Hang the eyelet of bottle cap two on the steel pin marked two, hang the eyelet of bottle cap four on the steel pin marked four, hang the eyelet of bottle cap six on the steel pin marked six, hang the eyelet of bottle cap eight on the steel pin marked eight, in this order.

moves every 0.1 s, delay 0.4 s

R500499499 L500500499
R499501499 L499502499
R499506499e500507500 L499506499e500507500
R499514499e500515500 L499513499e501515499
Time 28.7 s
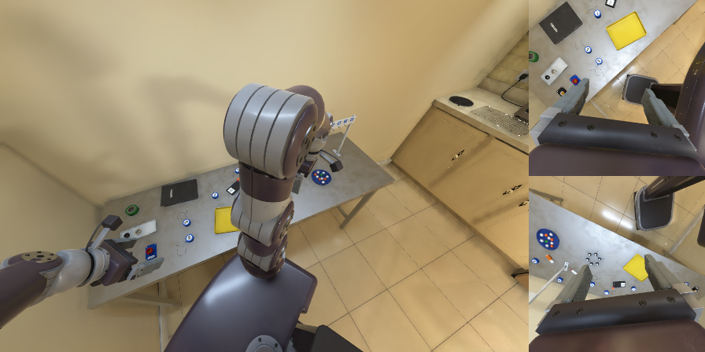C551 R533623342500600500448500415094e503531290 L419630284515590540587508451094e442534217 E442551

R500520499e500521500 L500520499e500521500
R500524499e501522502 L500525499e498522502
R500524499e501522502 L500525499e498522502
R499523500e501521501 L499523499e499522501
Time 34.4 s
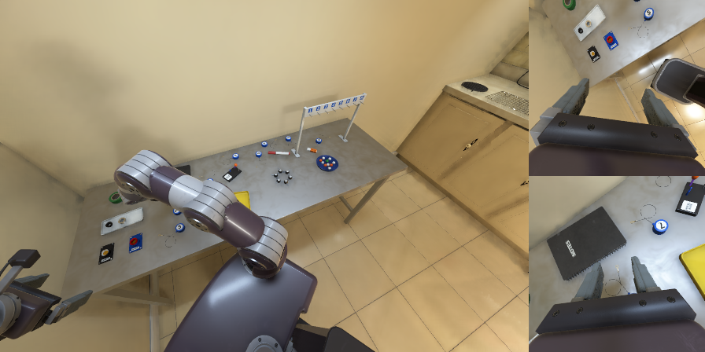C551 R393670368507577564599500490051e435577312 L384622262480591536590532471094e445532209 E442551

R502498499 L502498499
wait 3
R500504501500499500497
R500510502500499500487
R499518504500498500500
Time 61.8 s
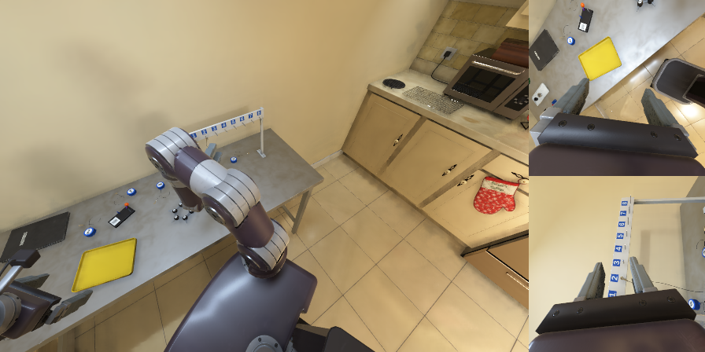C551 R452623384521481596522597514045e452567319 L384622262480591536590532471094e445532209 E442551

B502495474
B502491459
B503488446
B503487437
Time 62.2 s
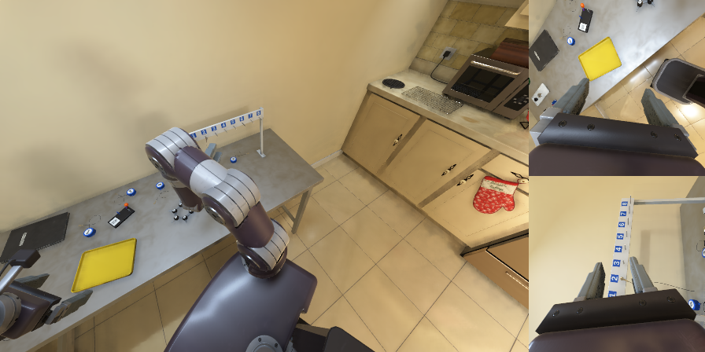C551 R452623384521481596522597514045e452567319 L384622262480591536590532471094e445532209 E442551

B504486430
B504485427
B504485427
B503486432
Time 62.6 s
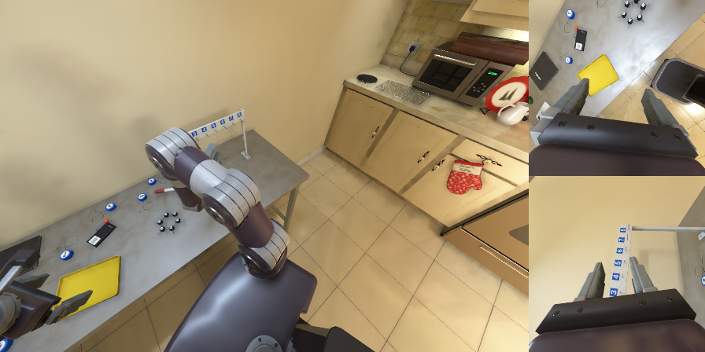C551 R452623384521481596522597514045e450567318 L384622262480591536590532471094e445532207 E442551

B503487440
B503490451
B502493464
B501496479
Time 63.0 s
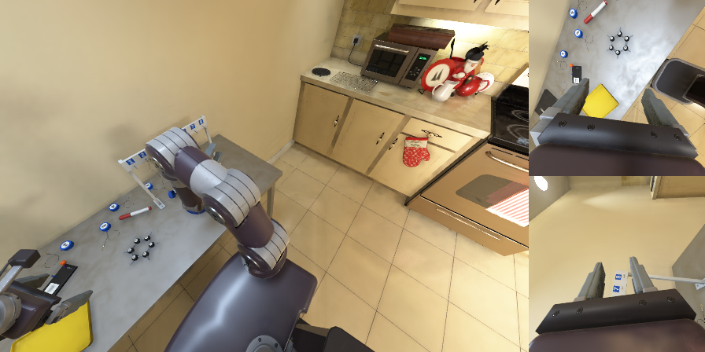C551 R452623384521481596522597514045e450567317 L385622262480591536590532471094e446532207 E442551

B501498490
B502498487
B504496474
B506493458
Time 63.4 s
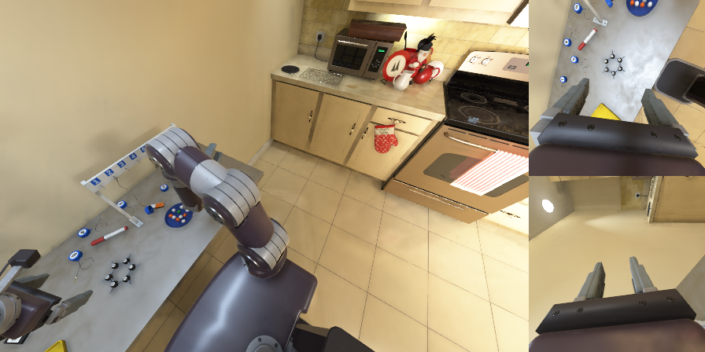C551 R452623383521482596522597514045e452567318 L384622262479591536590532471094e445532208 E442551

B508491445
B510489435
B510488429
B510488427
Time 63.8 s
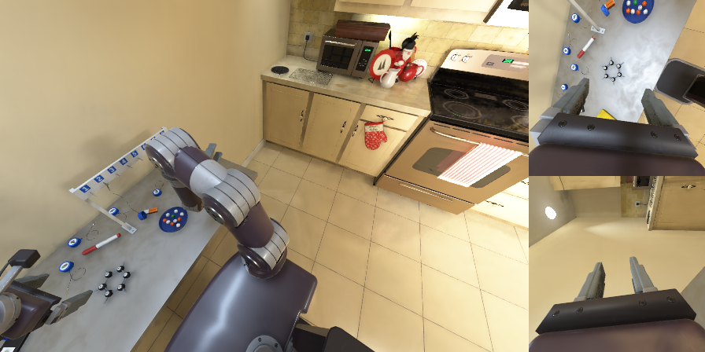C551 R452622384521481596522597514045e451567319 L384622262480591536590532472094e445532209 E442551

B510489429
B510490435
B508491443
B507493455
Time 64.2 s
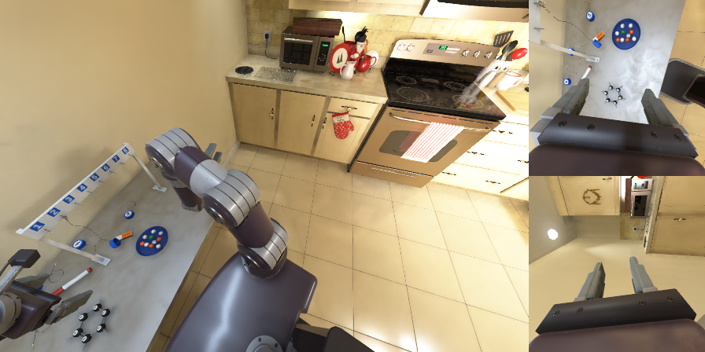C551 R452623384521481596522597514045e453567319 L385623262480591536590532471094e445532209 E442551

B505495470
B502498486
hold
hold
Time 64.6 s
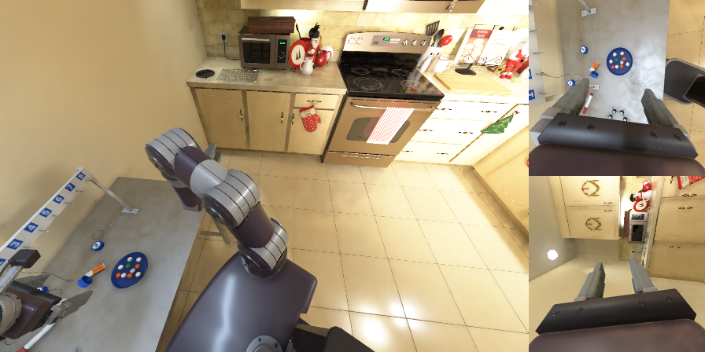C551 R452623384521482596522597514045e451567318 L385622262480591536590532471094e446532207 E442551

hold
hold
hold
hold
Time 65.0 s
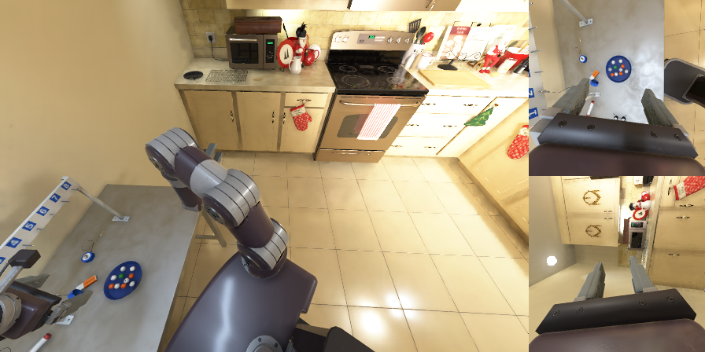C551 R452623384521481596522597514045e452567319 L385622262479591536590532471094e445532209 E442551

hold
hold
E512500
E536500
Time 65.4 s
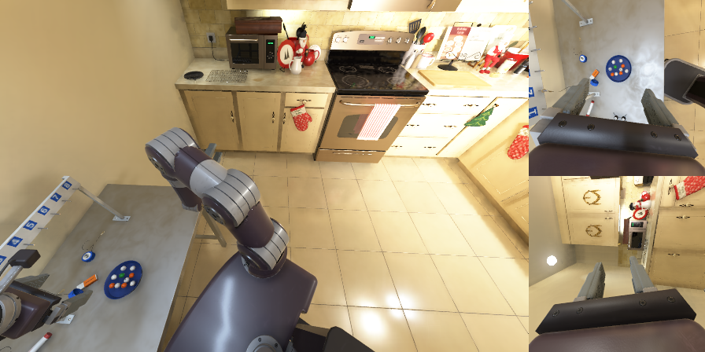C551 R452623384521481596522597514045e452567319 L384622262480591536590532471094e445532209 E442551

E569500
E602500
E628500
E644500
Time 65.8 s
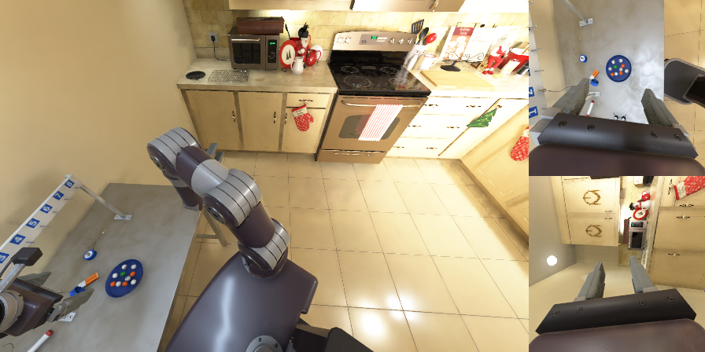C551 R456623385523481596522597513045e454567320 L385622265480591537590532469094e444532210 E443551

E649500
E641500
E621500
E590500
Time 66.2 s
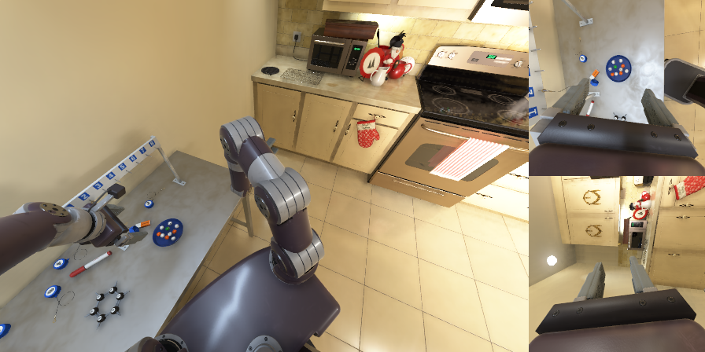C551 R524623389561481577526597503045e496567331 L410622310497591542569532435094e441532235 E467551

E554500
hold
hold
hold
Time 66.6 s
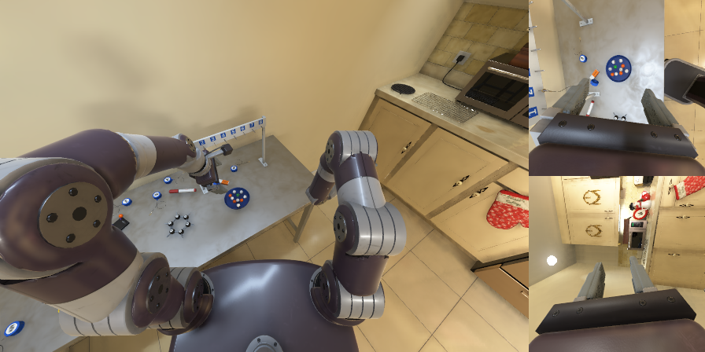C551 R608623350593481531523597488045e553567317 L469622346521591536522532408094e454532267 E501551

hold
hold
hold
R502497499502500502500 L497501500500499500500
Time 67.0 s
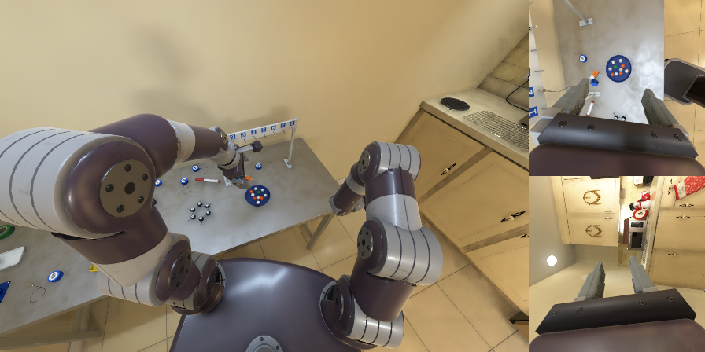C551 R623623335596481519521597485045e564567309 L485622349525591533509532406094e460532273 E508551

R506495500504500505500 L493504501500498499497
R510492500506500509500 L488508503500496498500
R513488501509500513500 L483512504501494497494
R517484502512499517500 L478517506501492497500
R519481502514499520500 L474520508501491496496
R516481502513498519500 L471522510501490496500
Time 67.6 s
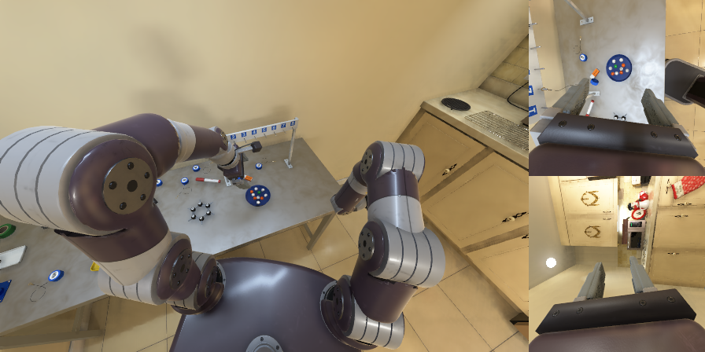C551 R625622335597484518518598488045e564565308 L484623350525591533510532406093e460532274 E509551

R511483502512498515500 L470524510501490496495
R506487501508498510500 L470525509501490496500
R503491500505498507500 L470524510501489496496
R501494499 L470523511501489495500
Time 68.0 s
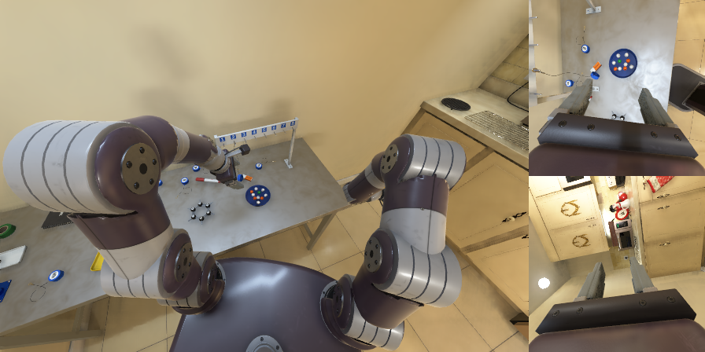C551 R632616336598504518495600504045e566552297 L475630353527589536522531408083e459533279 E509551

R501497499501500501500 L470523512501490495496
R500499499 L470522514501490495500
L471521516501489495495
L471520518501489495500
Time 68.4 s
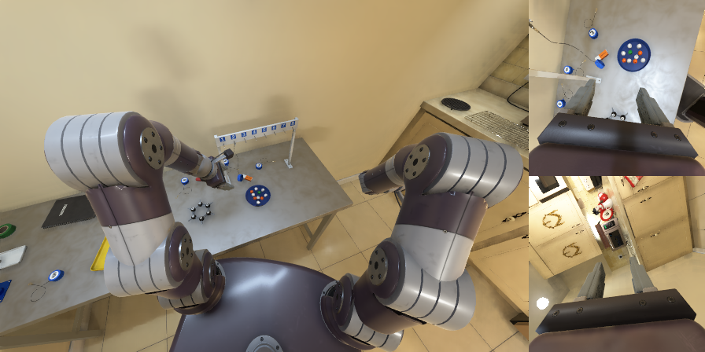C551 R635611337596518522478596517045e565545287 L463641357527587541538530412074e455537289 E509551

L472519518501490495496
L472519519501490494500
L472519519501490494496
L472519520501490494500
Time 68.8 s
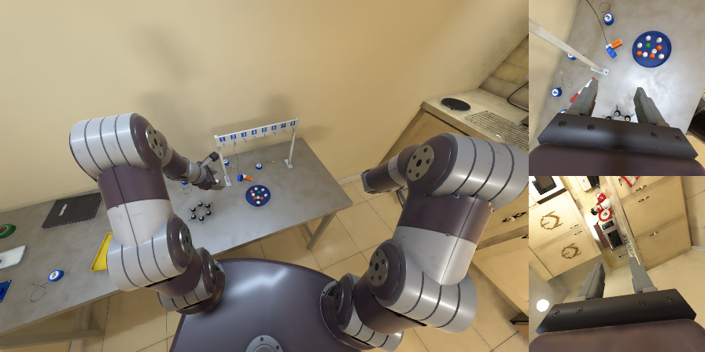C551 R636611337596519522477596517045e565544286 L451651364528585546553526419065e447545299 E509551

L472519520501490494496
L472519520501490494500
L473518521501490494497
L476518523502490494500
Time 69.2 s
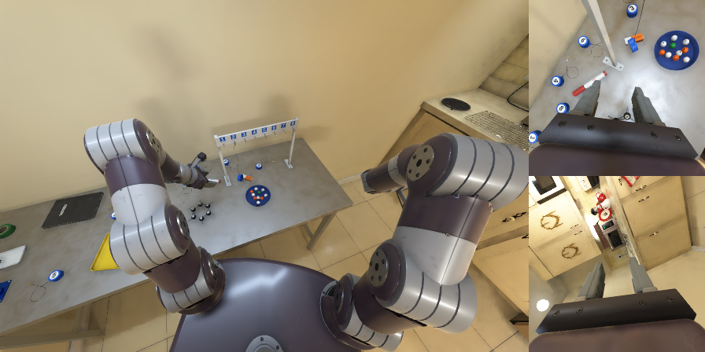C551 R636611337596519522477596517045e565544286 L439660372528582550566521428057e439554308 E509551

L479517525502490494500
L484516528501490493500
L488514532501490493500
L492513535501491494500
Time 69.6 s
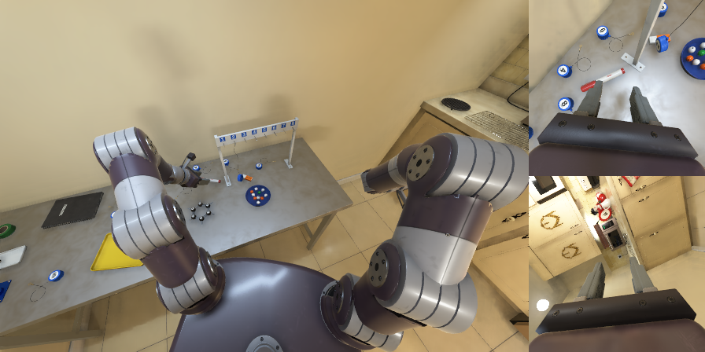C551 R636611337596519522477596517045e565544286 L428668380529579554577514438050e430564316 E509551

L495512536501492494500
L497511536501494495500
L497510534501495497500
L498508530
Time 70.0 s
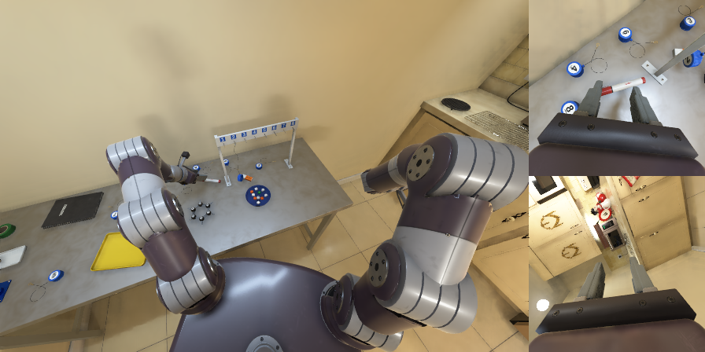C551 R636610337596519522477596517045e565544286 L420676392529576558586506449050e424576323 E509551

L498506524
L499504516501499500500
L500501510
L500499505
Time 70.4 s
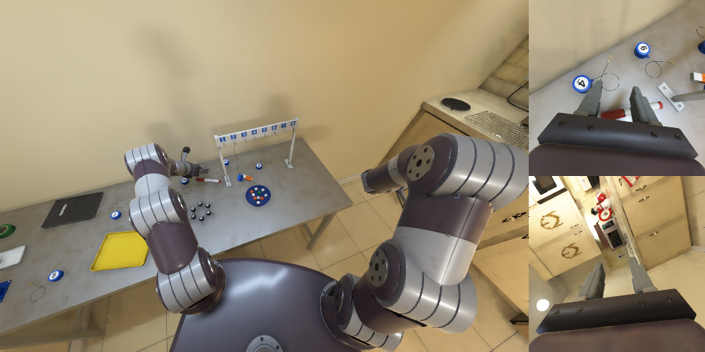C551 R636610337596519522477596517045e565544285 L418682407529574561590500457050e424588331 E509551

L501499501501500500500
hold
hold
hold
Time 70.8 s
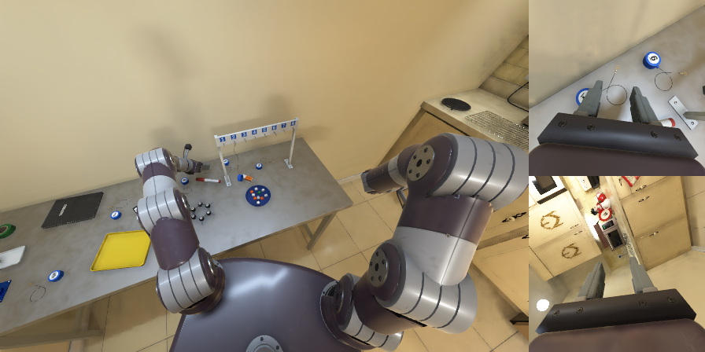C551 R636610336596519522477596517045e565544285 L417685415528574562591500459050e424594334 E509551

hold
R501500499
L501498500
R501500498
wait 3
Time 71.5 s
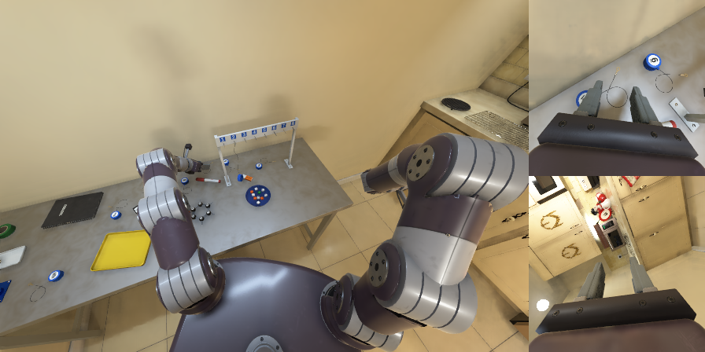C551 R636611337596519522477596517045e565544286 L418685416528573562591500459050e424595334 E509551

L501500501
L503501505500501500487
L505503510500502500500
L506504514500503500488
L507505516500503500500
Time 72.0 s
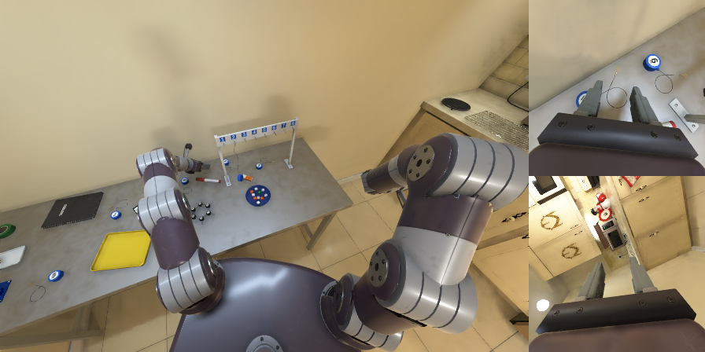C551 R636611336596519522477596517045e566544286 L418685416528573562591500459050e424595334 E509551

L507505516500502500500
L506503512501502500500
L504501507
hold
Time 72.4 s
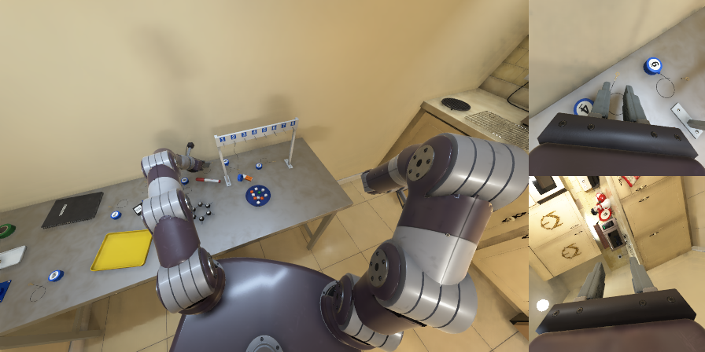C551 R636611336596519522477596517045e566544286 L419686420530573561590500456024e425600336 E509551

L501499500
hold
hold
hold
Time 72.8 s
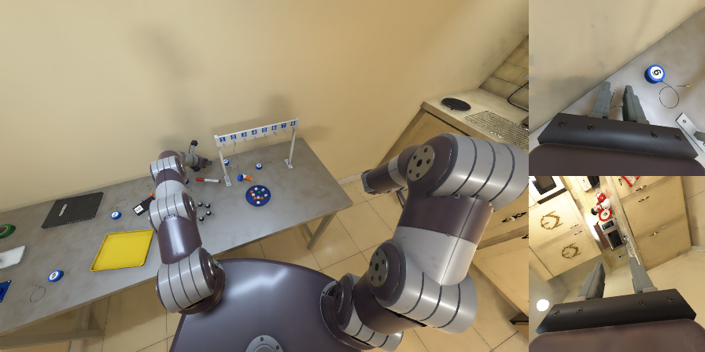C551 R636611336596519522477596517045e565544285 L421688425532573560588500453024e426606338 E509551

L501499501
L501500502500500500497
L502501502
L502502502
L502502503
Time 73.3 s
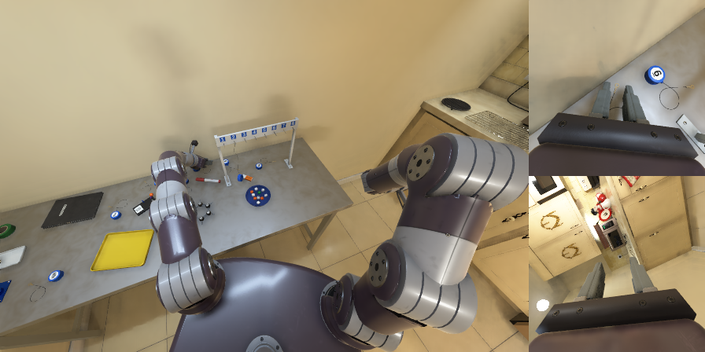C551 R636611336596519522477596517045e565544285 L422688426532573560589500454024e426607338 E509551

L502501504
L502501503
L502501501
L501502500
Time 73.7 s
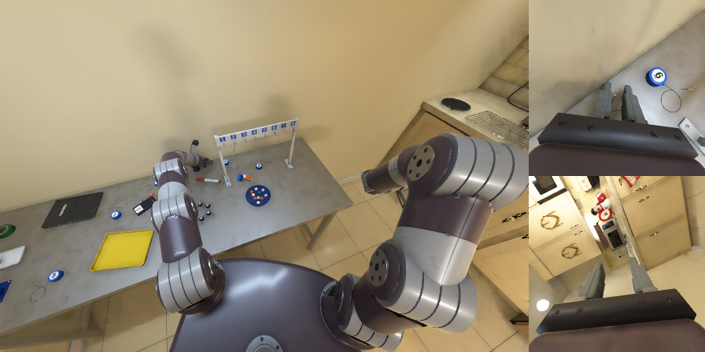C551 R636611336596519522477596517045e565544285 L422689427532573560589500453021e427609339 E509551

L500501500
L500501499
L501502498
L501502498
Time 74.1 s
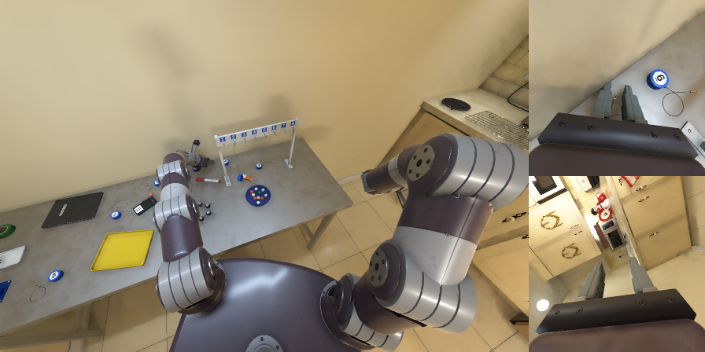C551 R636611336596519522477596517045e566544285 L423691429532573560589500453021e427612339 E509551

L500501499
L500502499
L501499499
hold
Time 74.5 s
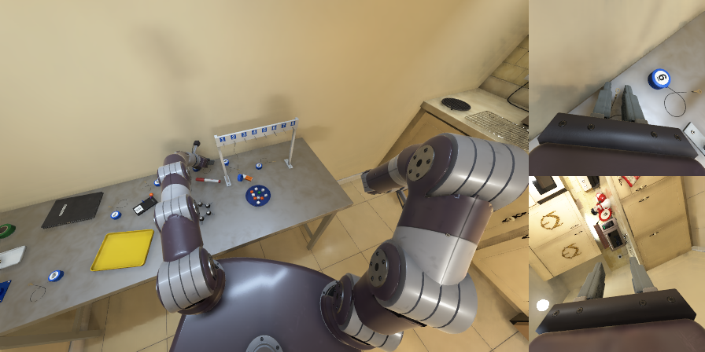C551 R636611336596519522477596517045e566544285 L423692429532573560589500454021e427614339 E509551

hold
hold
hold
hold
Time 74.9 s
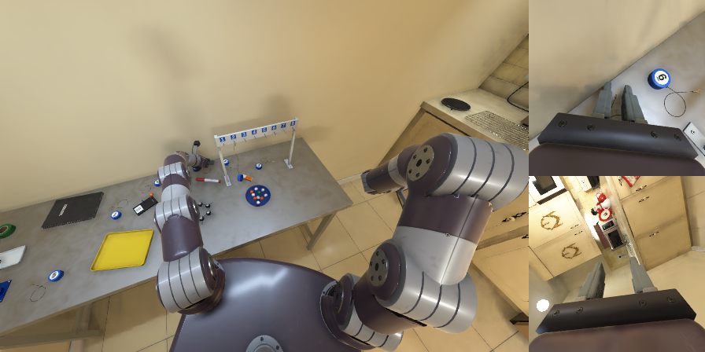C551 R636611336596519522477596517045e565544286 L423692429532573560589500454021e427614339 E509551

L500499499500500500478
hold
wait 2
L501498498
L501498496
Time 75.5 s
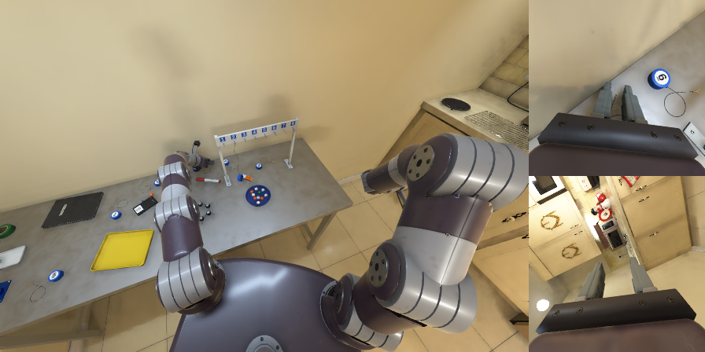C551 R636611336596519522477596517045e565544286 L423692429532573560588499453015e427614339 E509551

L502496493
L503494489
L504492484
L505492480
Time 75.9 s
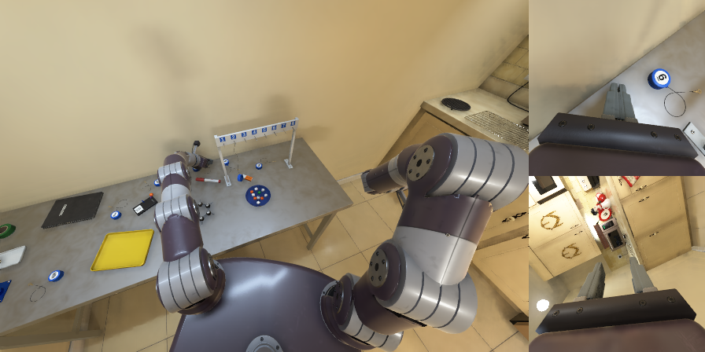C551 R636611336596519522477596517045e565544286 L423692429532573560589500454002e427614339 E509551

L506490476
L507489474
L508488472
L508489472
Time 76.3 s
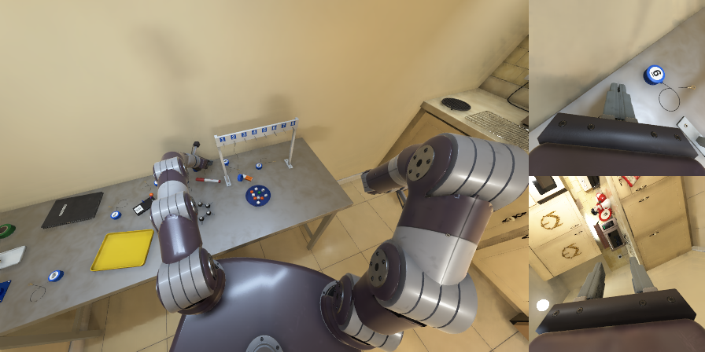C551 R636611336596519522477596517045e565544285 L424690425532573561589500454002e427606338 E509551

L507489472
L507489472
L507488472
L507488472
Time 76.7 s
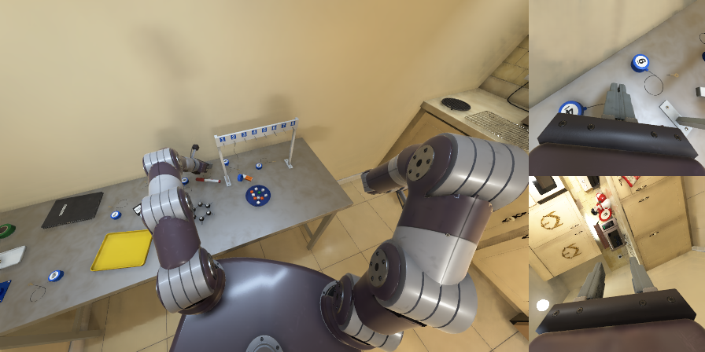C551 R636611336596519522477596517045e566544286 L426686415531573561589500454002e427594335 E509551

L508489472
L508489472
L507489472
L507489472
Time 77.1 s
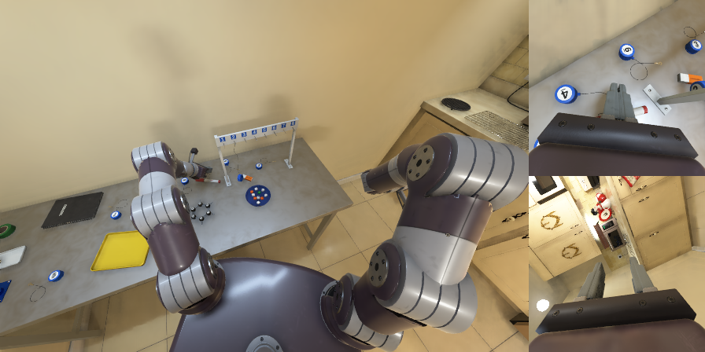C551 R636611336596519522477596517045e566544286 L429681403531573561589500454002e428584330 E509551

L507488473
L508488473
L508488473
L507488473
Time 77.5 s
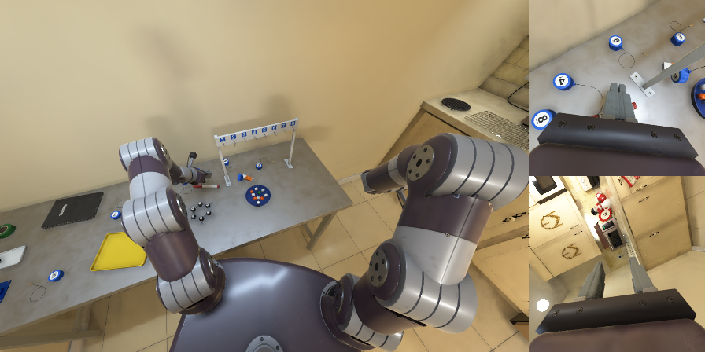C551 R636611336596519522477596517045e565544286 L431677392531573561589500454002e429576323 E509551

L507486473
L507484474
L508480475
L508475476500499500500
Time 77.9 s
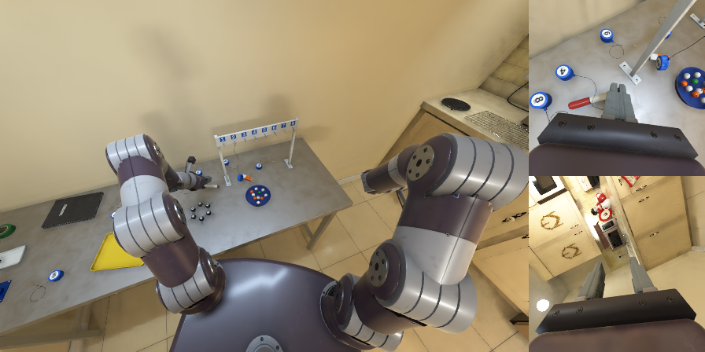C551 R636611337596519522477596517045e565544286 L434672381531573561589500454002e431568317 E509551

L507470477
L507465479499498499500
L508459481499497498500
L508455482499496499500
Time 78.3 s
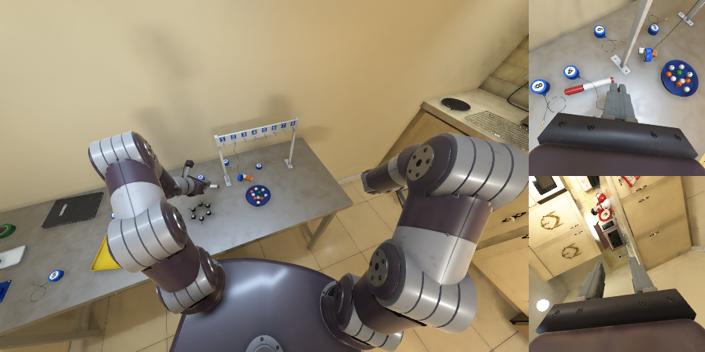C551 R636611337596519522477596517045e566544286 L437665370531573561589500454002e433560309 E509551

L507452482499496499500
L507450484500496498500
Re500500499 L506452485500496498500e524474462
L506456487499496499500
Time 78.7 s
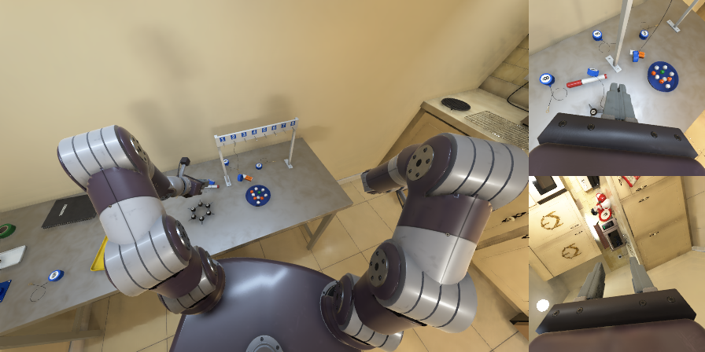C551 R636611337596519522477596517045e565544286 L440651361529573562591500458002e440548296 E509551

L505462489499496499500
L504469491500497499500
L502476494500498499500
L501484496
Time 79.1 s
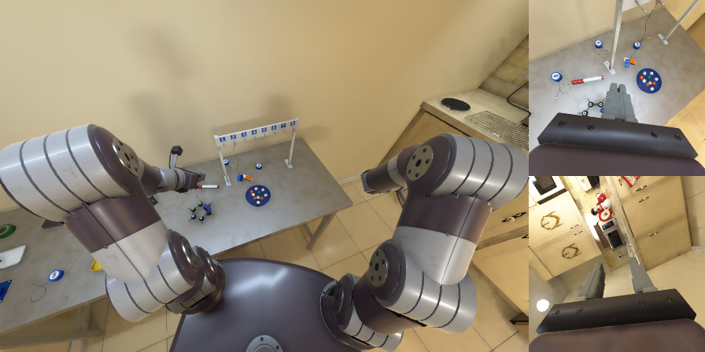C551 R636611337596519522477596517045e565545286 L442631354526573563593498464002e451536279 E509551

L501490498
hold
hold
hold
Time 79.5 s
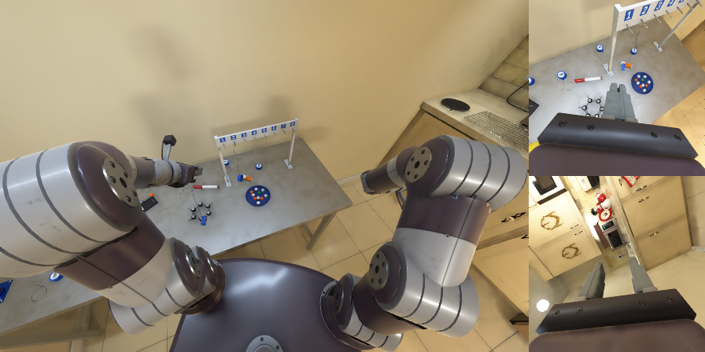C551 R636612337596519522477596517045e565545286 L444619350523573564595497469002e458533267 E509551

hold
hold
L499500499
hold
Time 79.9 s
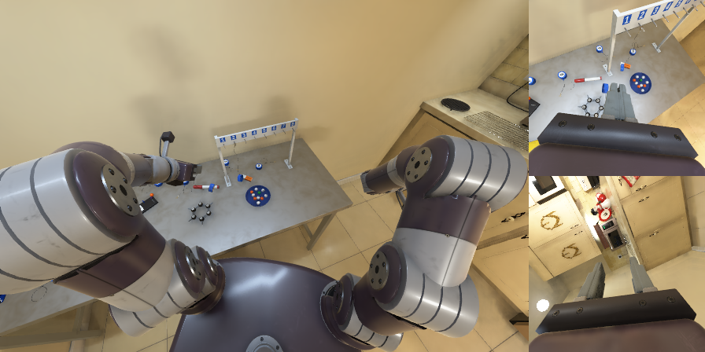C551 R636612337596519522477596517045e565545286 L444616350523573564595497469002e459532265 E509551

hold
hold
hold
hold
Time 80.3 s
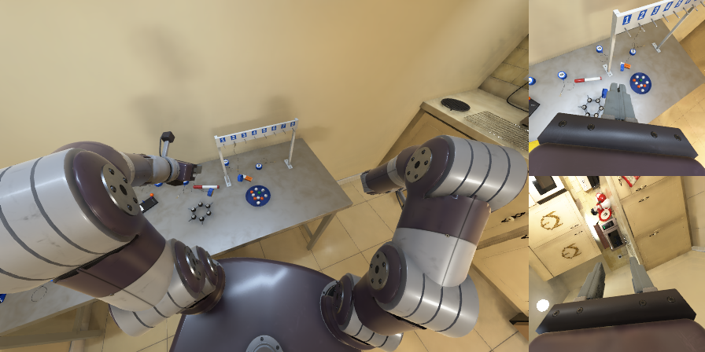C551 R636612337596519522477596517045e565545286 L444617350523573564595497469002e459532265 E509551

hold
hold
hold
hold
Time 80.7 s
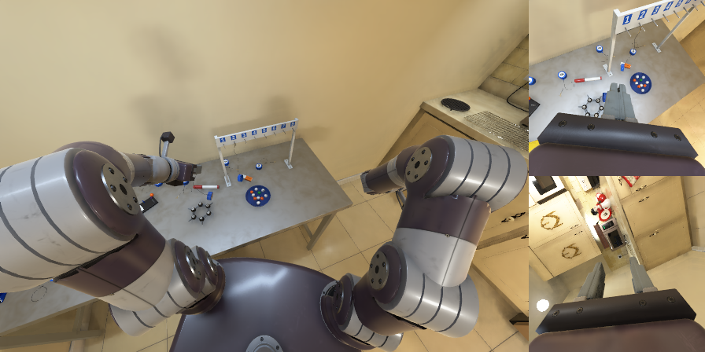C551 R636612337596519522477596517045e565545286 L444617350523573564595497469002e459532266 E509551

hold
hold
hold
hold
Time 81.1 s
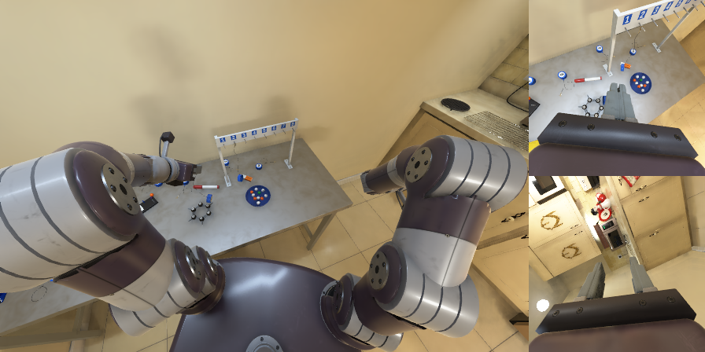C551 R636612337596519522477596517045e565545286 L444617350523573564595497469002e459532265 E509551

hold
hold
hold
hold
